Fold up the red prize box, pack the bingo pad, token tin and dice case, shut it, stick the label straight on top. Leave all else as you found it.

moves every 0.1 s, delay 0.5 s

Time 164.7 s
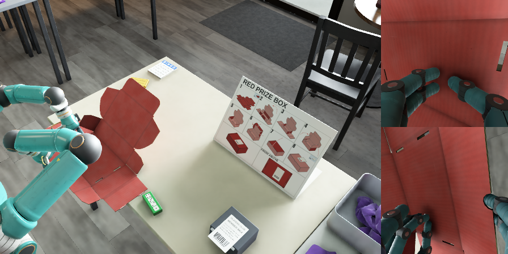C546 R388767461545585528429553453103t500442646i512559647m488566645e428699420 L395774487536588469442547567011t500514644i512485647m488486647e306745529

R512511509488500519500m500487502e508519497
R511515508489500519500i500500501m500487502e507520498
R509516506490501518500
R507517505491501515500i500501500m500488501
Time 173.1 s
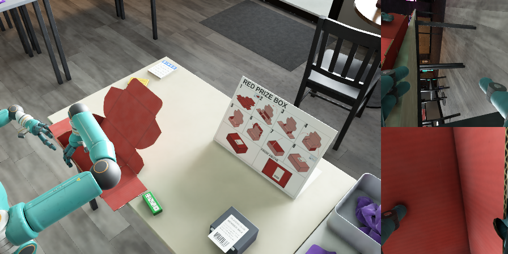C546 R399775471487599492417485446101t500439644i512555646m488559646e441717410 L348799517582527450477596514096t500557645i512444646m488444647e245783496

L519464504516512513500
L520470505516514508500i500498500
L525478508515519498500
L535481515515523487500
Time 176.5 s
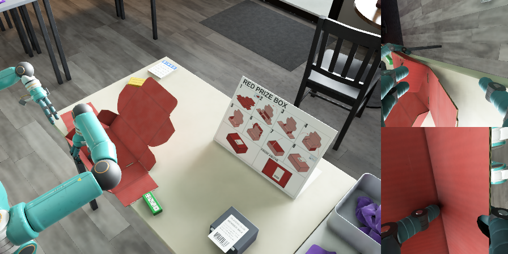C546 R401777472487599492417485446018t500485641i512518644m488521645e441719411 L358764515549567444459574554096t500557646i512443647m488443646e262749524

hold
hold
R500507500
R500509500
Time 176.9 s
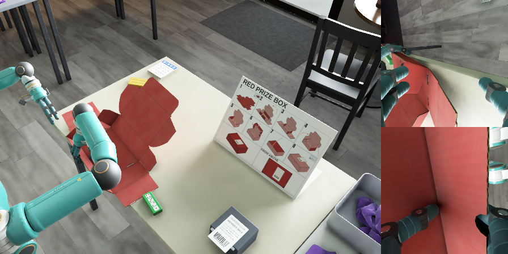C546 R402777473488599492417485447020t500483642i512519646m488522646e441718411 L358764515549567444459574554096t500557646i512443647m488443646e262749524

Rt500494503
R499509499
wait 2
R499505499t500495502i500499500m500498499 L502480497t500494500i500506500m500508501
R499501499t500500501i500495499m500494498 L505462492501500501500t500489500i500512500m500513501
R499497499 L517461489505501505500m500512500e533486512
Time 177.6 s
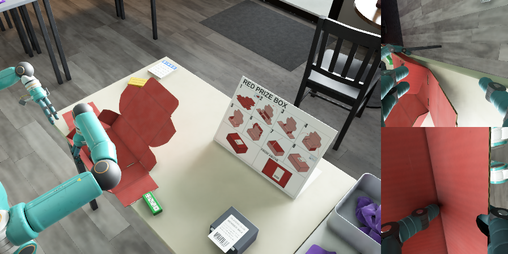C546 R402777473488599493417486447020t500484642i512520646m488523647e441719411 L358764515549567444459574554096t500557646i512443647m488443646e262749524

R500494500t500502500m500495499 L530470488508502508500t500493500i500512500m500511500e552490514
R500491500t500504499i500496499m500495499 L540477488509503509500t500496500i500512500m500511500e561483513
R500490500t500504499i500496499 L543483489509502508500t500496500i500512500m500512500e559480508
R499493500t500505499i500495499m500495499 L529490493t500494500i500512500m500512500
Rt500505499i500496499 L511496497502500501500t500492500i500512500m500512500
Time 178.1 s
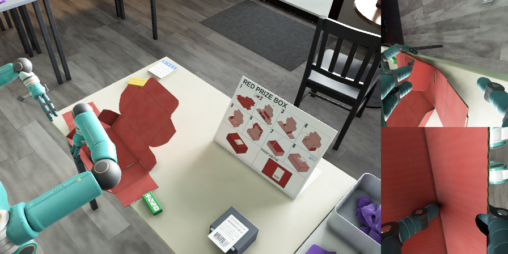C546 R402777473488599492417486447020t500484643i512519646m488522646e441718411 L358759514549567445459574554090t500554646i512446647m488447647e264745525

R499500500t500506498i500496499m500495499 Lt500489500i500512500m500513500
Rt500507498i500496499m500495499 Lt500488500i500513500m500513500
Rt500507497i500495499m500494499 Lt500487500i500512500m500512500
Rt500508497i500495499m500494499 Lt500487500i500506500m500506500
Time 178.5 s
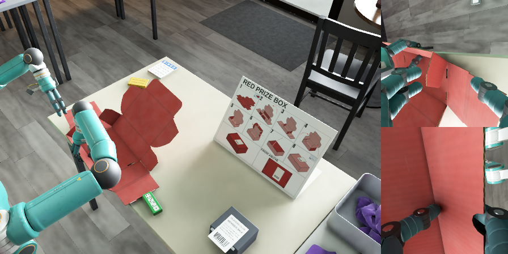C546 R402774473487599491417485447011t500486643i512514645m488516645e441717411 L374747509537580452452560564065t500544646i512463647m488463647e288739531

Rt500508497i500494498m500494499 Lt500486499i500505499m500504499
Rt500509497i500493498m500493499 Lt500493498i500506498m500506498
Rt500510496i500493497m500493498 Lt500497500i500502500m500502500
Rt500512495i500492497m500492497 Lt500495498i500503499m500504499
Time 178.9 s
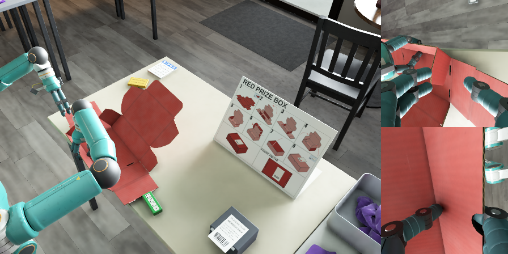C546 R401773473487599492417485446004t500489642i512509644m488512644e441716411 L376746508536581454451558565039t500533646i512476647m488478647e292738531

Rt500513494i500490496m500491497 Lt500487495i500508497m500508497
Rt500513494m500490497 L500499499t500499500i500501500m500501500
Rt500514493i500489495m500489496 Lt500496499i500504499m500503499
Rt500515493i500488495 Lt500505503i500495502m500494502
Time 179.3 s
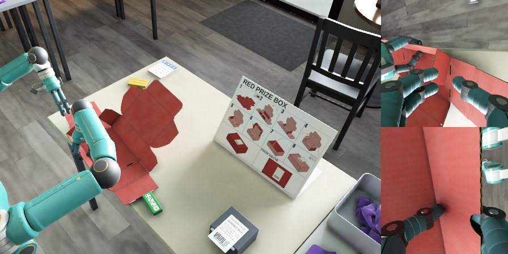C546 R401773473487599492417485446001t500490643i512508644m488510644e441716411 L376746508536581454452559565016t500518645i512485646m488485646e292738531

Rt500516492i500487494m500488495
Lt500504502
R499501500t500518491i500486493m500487494 L500501499
R496503500500499500500 L502502496501499500500
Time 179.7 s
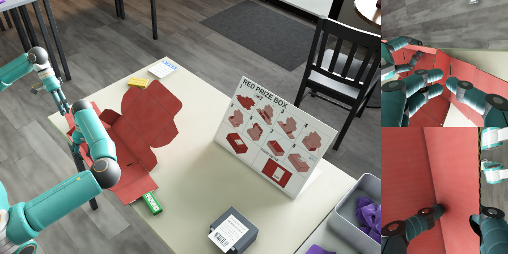C546 R401773473487599492417485446000t500491643i512507644m488510645e441716411 L376746508536581454452559565004t500511642i512490645m488491645e292738531

R492505499500497499500t500519490i500484493m500485494 L504504493501498501500
R487505495501495499500t500519489i500483491m500485493 L506505489502497502500
R484503491501494500500t500520489i500482491m500484493 L508506487503497502500
R483501488500495500500 L508506486503496502500
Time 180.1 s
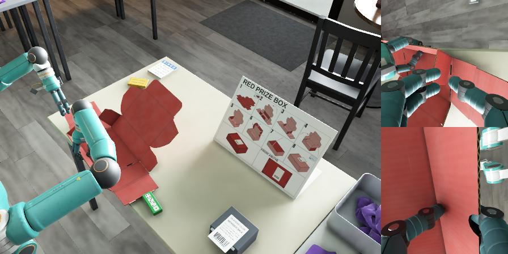C546 R401773473487599492417485446000t500491643i512507645m488509645e441717411 L376745508536581454452559565011t500514645i512487646m488487646e292738531

R482501487500495500500 L508507486502496502500
R482501486500496500500e500495499 L507506486502497502500
R484501487499497501500e500496499 L507505488502497502500
R488500489499497501500 L506504490502497501500
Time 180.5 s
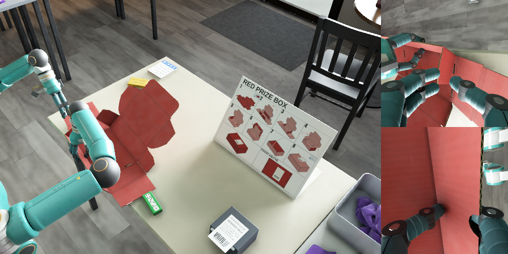C546 R399774472489599492418486444000t500492643i512507645m488509645e440717411 L377747506536582455450557565013t500516645i512486646m488486646e293738531

R492500493 L504503493502498501500
R496500497t500521488i500481490
hold
hold
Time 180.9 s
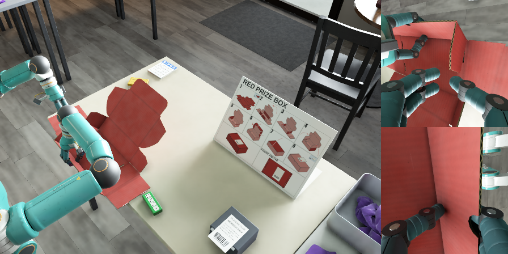C546 R392775467490599492423487438000t500492643i512507645m488509645e440716411 L381749500535585460444553564013t500516645i512486646m488486646e297738531

hold
hold
hold
hold
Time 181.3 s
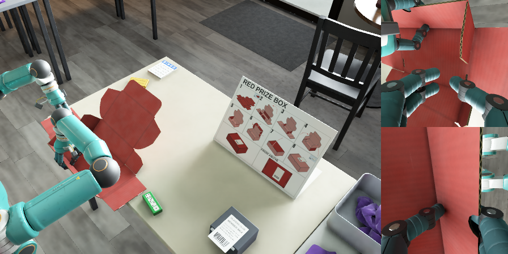C546 R387775463490599491425487435000t500492643i512507645m488509645e440716411 L383751496535587464441550564013t500516645i512486646m488486646e299738531

hold
L509506496502500501500
L520513492504501501500
L528524487507501502500
L529533485509501502500
L522538488
L512537493502500500500
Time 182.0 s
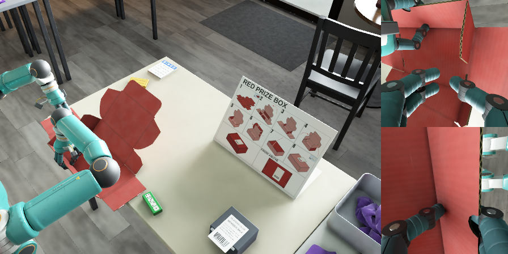C546 R387775463490599491425486435000t500492643i512507645m488509645e440716411 L383751496535587465441550564013t500516645i512486646m488486646e299738531

R499500500 L504531497
L501521499e495507500
L500514500
L499511500
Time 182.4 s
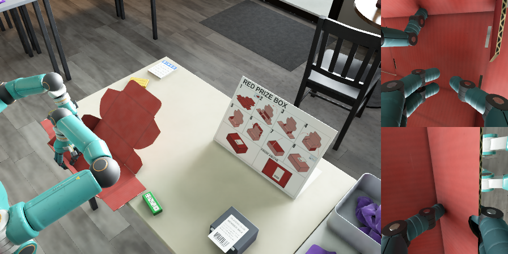C546 R387775463490599491425486435000t500492643i512507645m488509645e440716411 L395763491531591473441541569013t500516645i512486646m488485646e311741529

hold
Lt500506503
Rt500520489i500480489m500485493 L501507498t500508504
Lt500509504
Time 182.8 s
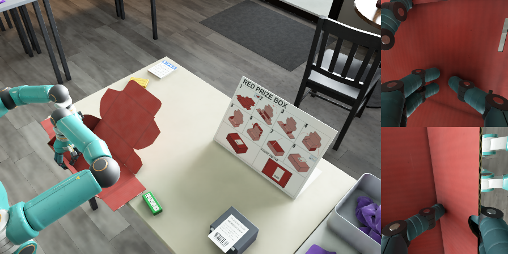C546 R387775463490599491425486435000t500492643i512507645m488509645e440716411 L397773490532591474441541569012t500514645i512486646m488485646e312747527

Lt500511505
L501508498t500512505
L501509498t500513506
Lt500514506
Lt500515506
Lt500516506
Lt500516506
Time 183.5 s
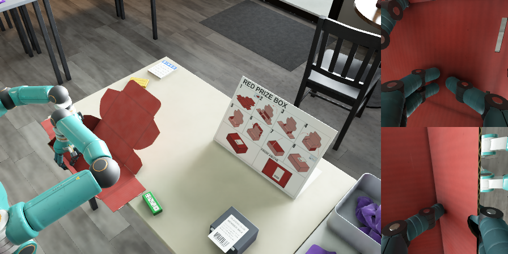C546 R387775463490599491425486435000t500492643i512507645m488508645e440716411 L396775491532591474441541569008t500510643i512486646m488485646e311747528

Rt500516491i500485492m500489495 Lt500517506
R500496501t500506498i500495498m500496499 Lt500518506
R500495501t500499500i500501500m500501500 Lt500519506
R501494501t500498500i500502500m500502500 Lt500519506
R502493502t500497499i500503499m500503499 Lt500520506
R505494503500501500500t500496500i500503499m500503499 L500511499t500520506
R507495505499502501500t500487501i500513499m500512499 Lt500521506
R510496508499504502500t500478502i500522499m500522499
